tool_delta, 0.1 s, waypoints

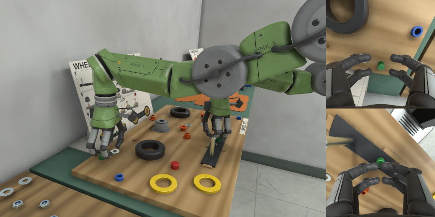R 196 346 710, -1 100 0, 28 0 -96, 3, tips 18 -11 131, 18 7 131, -18 10 131, -18 -10 131. L -149 343 576, 0 100 0, -23 0 -97, 38, tips 18 27 131, 18 -27 131, -18 -27 131, -18 27 131. Base. Camera 387, 1 33 94, 100 -4 0

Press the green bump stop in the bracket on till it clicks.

R501501509500500500497t500504500i500497500m500495500r500505500 L500500500500500499501t500500500i500500500m500500500r500500500 B500500500
